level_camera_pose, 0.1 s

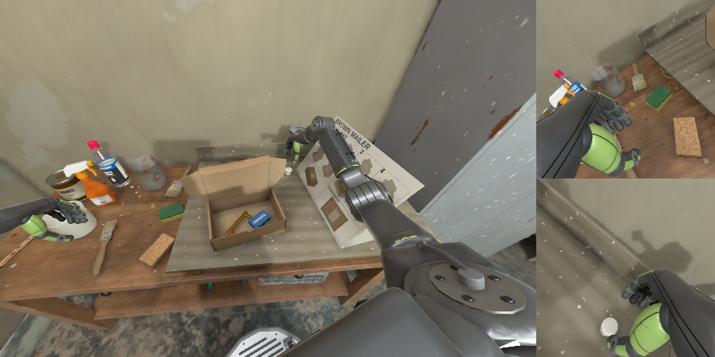R 99 478 655, -20 98 -7, -36 0 93, 56, tips 15 11 124, 21 82 126, 4 82 125, -12 83 122, -27 86 109. L -498 407 248, 17 98 9, 7 8 -99, 34, tips 15 -22 124, 21 -71 126, 4 -71 125, -13 -72 121, -28 -74 110. Base. Head -24 43. Camera 659, 0 68 73, 100 0 0
R525619414480598493464500593056t500500500i500500500m500500500r500500500l500500500 L375602312517598509507508401034t500500500i500500500m500500500r500500500l500500500 B500500500 E500500

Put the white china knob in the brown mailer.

R528623415481598494466499594056i500500499 L376602312517598509507508401033i500499500l500501500
